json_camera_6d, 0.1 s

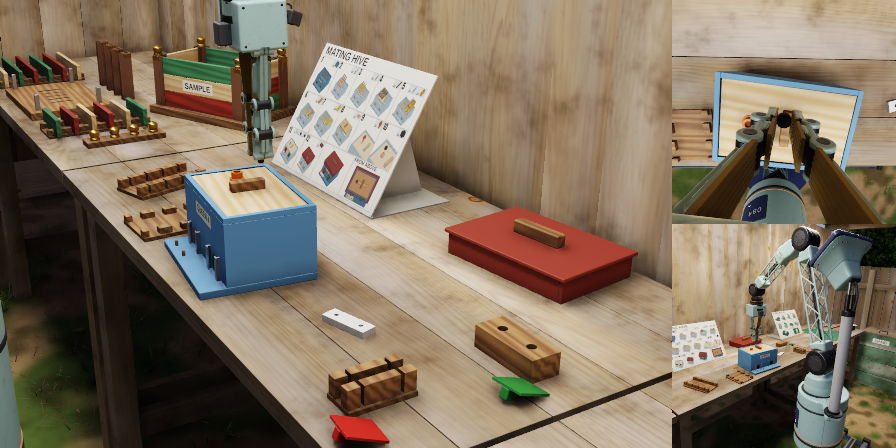R -128 -136 1516, 3 94 35, 39 31 -87, 18. Base. Camera 634, 0 -93 -37
{"arm": {"position": [-0.128, -0.136, 1.516], "rotation": [0.922, -0.163, 0.352, 0.386, 0.313, -0.867], "gripper": 0.018}, "base": [0.000, 0.000, 0.000]}

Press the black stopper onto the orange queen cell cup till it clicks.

{"arm": {"position": [-0.163, -0.144, 1.545], "rotation": [0.920, -0.150, 0.361, 0.391, 0.335, -0.857], "gripper": 0.009}, "base": [0.000, 0.000, 0.000]}
